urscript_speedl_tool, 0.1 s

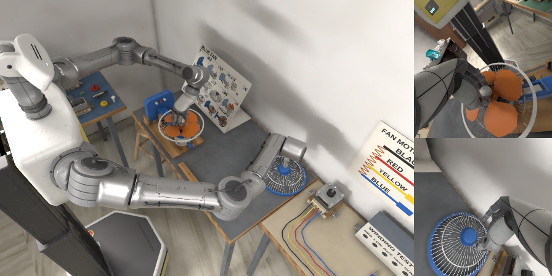R 369 1026 726, 0 100 1, 54 0 84, 36, tips 13 15 134, 17 86 135, 7 47 80, -11 43 71. L -107 979 911, 0 100 0, 65 0 76, 26, tips 15 -29 134, 25 -71 136, 7 -71 136, -11 -64 131. Base. Camera 1959, 1 77 63, 100 -1 0

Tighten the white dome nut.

speedl(in_tool([0.000, 0.000, 0.000, 0.00, 0.00, 0.00]), a=5) # right
rq_move(167) # right
set_thumb([0.000, 0.000, 0.000]) # right
set_index([0.000, 0.000, 0.000]) # right
set_middle([0.000, 0.000, 0.000]) # right
set_ring([0.000, 0.000, 0.000]) # right
speedl(in_tool([0.003, 0.008, 0.002, 0.01, -0.01, -2.07]), a=5) # left
rq_move(189) # left
set_thumb([-0.002, 0.016, -0.002]) # left
set_index([0.000, 0.000, 0.000]) # left
set_middle([0.000, 0.000, 0.000]) # left
set_ring([0.000, 0.000, 0.000]) # left
set_base([0.000, 0.000, 0.00])
